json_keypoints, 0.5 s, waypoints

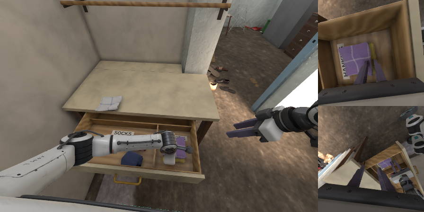R 431 -279 912, 31 31 -90, -71 70 -1, 50. L 384 -41 663, 12 -13 -98, -99 0 -12, 23. Base. Head 6 49. Camera 148 8 1354, 66 7 -75, 10 -100 0
{"right": {"points": [393.2, -316.0, 1020.4, 455.7, -303.8, 912.8, 405.9, -254.9, 912.1]}, "left": {"points": [370.0, -25.3, 781.5, 362.8, -41.2, 660.9, 405.2, -41.0, 665.9]}, "base": [0.0, 0.0, 0.000], "head": [0.099, 0.850]}

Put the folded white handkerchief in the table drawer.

{"right": {"points": [393.2, -315.9, 1020.6, 455.6, -303.6, 913.1, 405.9, -254.8, 912.4]}, "left": {"points": [367.0, -23.7, 811.9, 350.6, -39.3, 691.3, 401.2, -38.8, 695.1]}}
